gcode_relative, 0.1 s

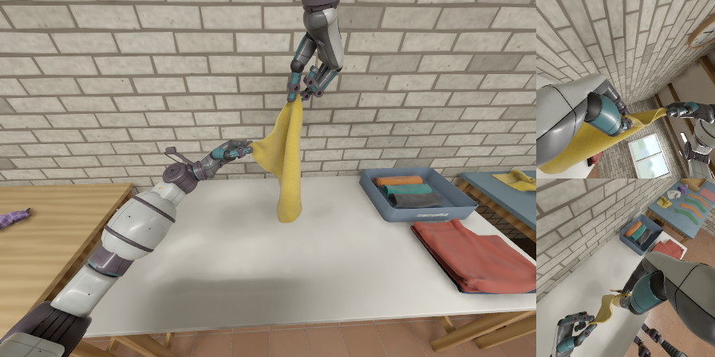R 661 -70 1377, 8 45 -89, 32 -86 -40, 0, tips 21 47 153, 25 69 154, 9 55 81. L 683 55 1222, -40 -84 37, -90 43 0, 0, tips 22 -46 153, 25 -68 155, 9 -56 80. Base. Head 0 38. Camera 174 0 1504, 79 0 -62, 0 -100 0

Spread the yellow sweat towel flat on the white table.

T1 G91 G1 X0.8 Y-2.3 Z-6.1 A1.3 B-1.5 C2.4 S0.0
T2 G91 G1 X0.4 Y3.0 Z-0.7 A1.7 B-0.5 C0.2 S0.0
